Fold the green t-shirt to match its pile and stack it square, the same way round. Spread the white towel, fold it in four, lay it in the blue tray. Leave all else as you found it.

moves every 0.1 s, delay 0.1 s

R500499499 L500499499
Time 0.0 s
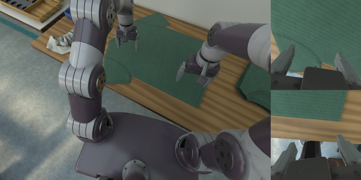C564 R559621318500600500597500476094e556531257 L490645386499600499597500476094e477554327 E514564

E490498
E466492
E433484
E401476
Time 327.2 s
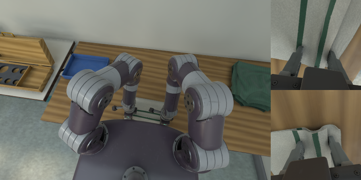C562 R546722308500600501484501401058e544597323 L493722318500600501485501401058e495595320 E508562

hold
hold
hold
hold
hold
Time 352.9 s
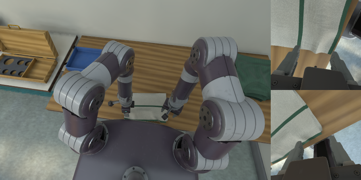C562 R552694314500600500588500453062e552568310 L488709322500600500494500400072e488583321 E508562

R494500508501483500500e495501507 L505496514500512500500e500499501
R492500512500483500503e497501506 L508495520500513500500e501497508
R490501516500483500500 L510494526500512500500e501496509
R489501519500483500500 L511493531500512500500e498498505
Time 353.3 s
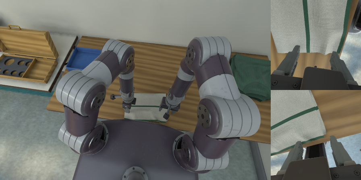C562 R548696319500600500598500480065e549569312 L492708331500600500473500404072e488582323 E508562

R487501521500483500500 L512491534501512500500
R485501522500483500500 L514489538501512500500
R485502523501483500500 L514490539500512500500
R485502525501483501503 L515490540500512500500
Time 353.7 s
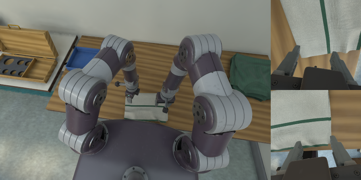C562 R543695328500600500600500503065e545570315 L497704345500600500458500409072e488580325 E508562

R485501524500483501500 L515490540501513500500
R485501523500483500500 L515490539501513500500
R487501521501483500500 L513491535500512499500
R488501520501483500500 L512491533500512499500
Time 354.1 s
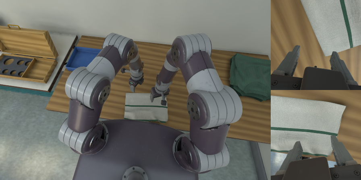C562 R537696338500600500596500529068e541572318 L503700363500600500441499419072e488583329 E508562

R489500517500483500500 L511493528501512500500
R491500514500483500503 L509494522501512500500
R494500510500483500500 L506495516501512500500
R496500505500484500500 L503497510501511500500
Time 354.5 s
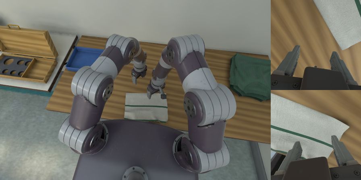C562 R532697346500600499583500555071e538575320 L507697375500600500426500433072e489587333 E508562

R498499502501490501500 L502498504501507500500
hold
R500499498500500500500
hold
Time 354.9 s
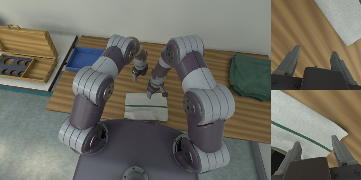C562 R532697347500600500578500563071e538576320 L508697376500600500422500438072e489588334 E508562

hold
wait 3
R501499499
hold
hold
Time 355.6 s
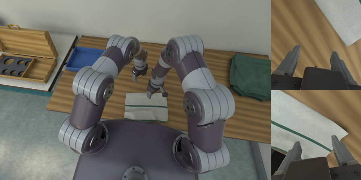C562 R532697347500600500578500563071e538575320 L508697376500600500422500437072e489588334 E508562

hold
B499502497
B497508489
B495516477
B492524465
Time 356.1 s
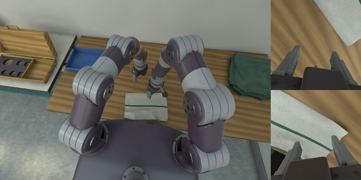C562 R531697347500600500578501563071e536575319 L507697376499600500422500437072e488587333 E508562

B490531455
B488539445
B487545436
B485549430
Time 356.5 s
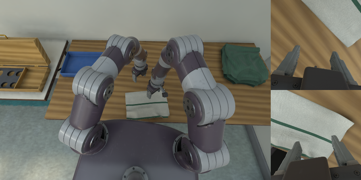C562 R531697347500600500578500563071e537575320 L507697376500600501422500437072e489587334 E508562

B485551426
B485553423
B485554422
B485552425
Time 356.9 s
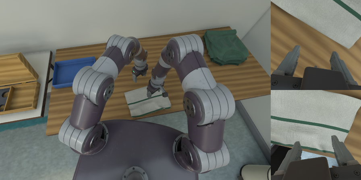C562 R532697347500600500578500563071e538576321 L508697377500600501422500437072e489588334 E508562

B486549430
B487545436
B488540442
B489533451
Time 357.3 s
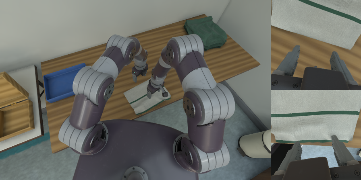C562 R532697347500600500578500563071e538576321 L508697377500600500422500437072e490588334 E508562

B491527461
B494518474
L501499499 B497510485
hold
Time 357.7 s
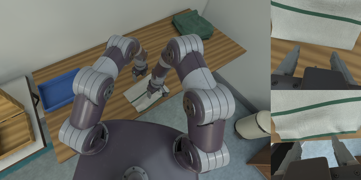C562 R532697347500600500578500563071e539576321 L508697377500600501422500437072e491588334 E508562

hold
hold
hold
hold
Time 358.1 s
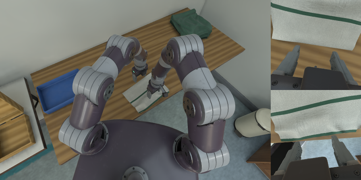C562 R532697347500600500578500563071e537575320 L508697376500600500422500437072e489587333 E508562

hold
hold
hold
R501503499 L500503499
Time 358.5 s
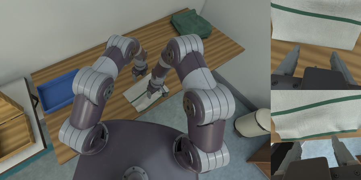C562 R532697347500600500578500563071e538575320 L508697376500600500422500437072e490587334 E508562

R501507499 L501508499
R501513500 L501514499
R501519500 L501519499500501500500
R502523500500501500500 L501523500
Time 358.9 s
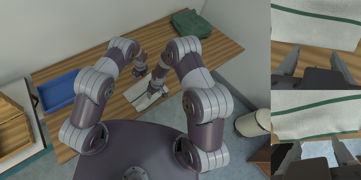C562 R532701347500600500578500563071e538580323 L508702376500600500422500438072e490592335 E508562

R503525500 L502526500
R503525500 L502525500
R502523500 L501524499
R501520500 L501521499
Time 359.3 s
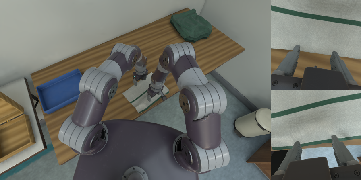C562 R533711347500600499579501562071e538588325 L509711377500600500421500438072e491600336 E508562

R501517500501501500500 L501517499
R500512499 L501512499
R500509499 L500509499
R500507499 L500506499
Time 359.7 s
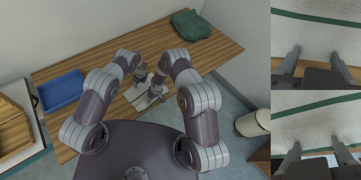C562 R534720347500600500579500561071e538596327 L509720377500600500421500438072e492609337 E508562

R500505499501500500497 L499504499
R500504499500499500496 L499502499500501500497
R500503499500499500490 L500502499
hold
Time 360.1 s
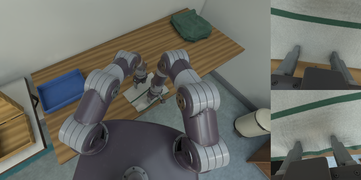C562 R534721348500600500579500561067e538597328 L509721378500600500421500439071e492610338 E508562

L500502499500500499492
hold
R500504499500500500493 L500502499500500500490
hold
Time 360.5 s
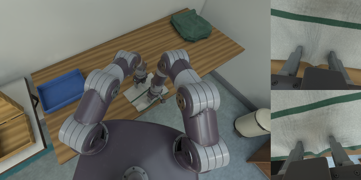C562 R534721348500600500579500562060e538597328 L509721377500600500421500439062e492610338 E508562

R500504499500500500490 L500502500500500500493
R500504499500500500490
hold
R500504498500500500492 L500502499501499499492
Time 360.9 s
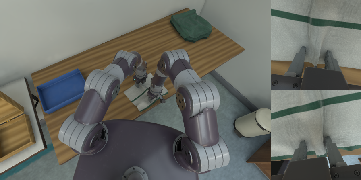C562 R534721348500600500579500561045e538597329 L509721378499600500421499439045e492610338 E508562

hold
L499503499500500500500
hold
R500504498500500501492 L500503499500500500492
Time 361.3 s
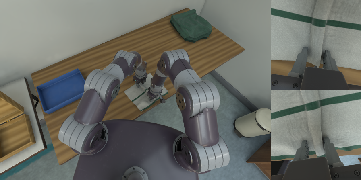C562 R534721348500600500579500561037e538597328 L509721378500600500421500438038e492610338 E508562

hold
hold
hold
R501504499500500500490 L500503499500500500490
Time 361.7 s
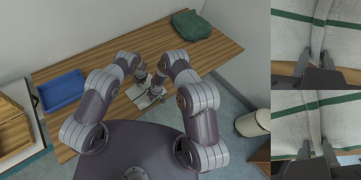C562 R534721348500600500579500561030e538597329 L510721378500600500421500439030e492610338 E508562

R501504499500500500490 L499503499500500500490
R500504498
L500503499
hold
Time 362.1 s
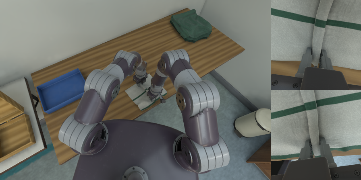C562 R534721349500600500579500561021e538597329 L509721378500600500421500439021e492610338 E508562

hold
R500504498500500500493 L500503499500500500493
L500502499
R501503499
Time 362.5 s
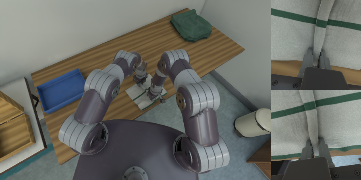C562 R534721348500600500579500561016e538597329 L509721378500600500421499438016e492610338 E508562

hold
R501503499500500500492 L500502499500500499492
hold
R500502498
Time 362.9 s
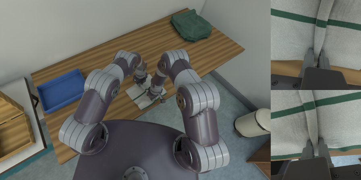C562 R534721348500600500579500561015e538597328 L509721378500600500421500439014e492610338 E508562

hold
R501502499501500500493 L500501499500500500493
hold
R501501499 L500501499
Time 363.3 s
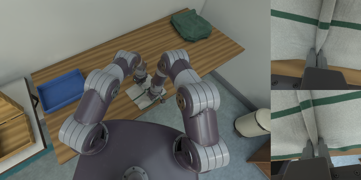C562 R534721348500600500579500561014e538597328 L509721377500600500421500439006e492609338 E508562

R500499498 L500499499
R500496498 L500496499
R500493499 L500492499
R500487499 L500487498
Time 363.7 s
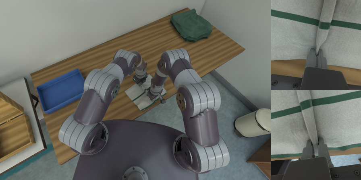C562 R534719348500600501579500561014e537595327 L509720377500600500421500439004e492608337 E508562

R500482498 L499482498500500500495
R500479498 L500478499
R500478499 L500477500
R500480499 L500479500
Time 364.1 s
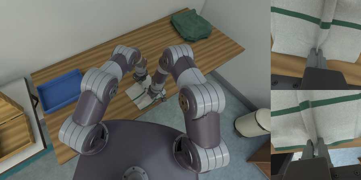C562 R534712347500600501579499561013e538590326 L509712377500600500421500439003e491602337 E508562

R500485499 L500484499
R500490499 L499490499
hold
hold
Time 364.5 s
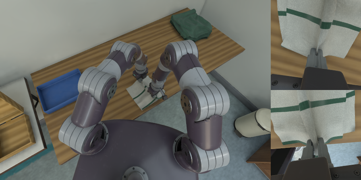C562 R534706348500600501579500561013e538583324 L509707377500600500421500439003e491596336 E508562

hold
L500499499
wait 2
R500502499 L500502499
R500505499 L500505499
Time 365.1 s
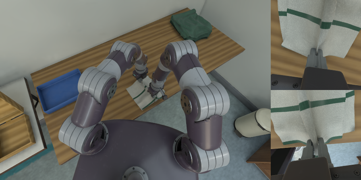C562 R534706348500600500579500561013e538584324 L509707377500600500421500439003e491596336 E508562

R500510499 L500509500
R500513499 L500513500
R500514499 L500514499501500500500
R500513499 L500514499
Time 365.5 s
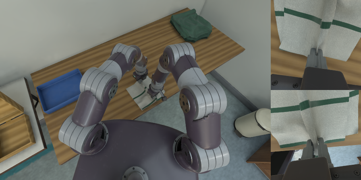C562 R534711348500600500579500561013e538587325 L509712377500600499421500439003e491600336 E508562

R500511498 L499511499
R500508499500500500510 L499508499500500500517
R500505499500500500506 L500504499
R500502499500500500516 L500502499500500500523
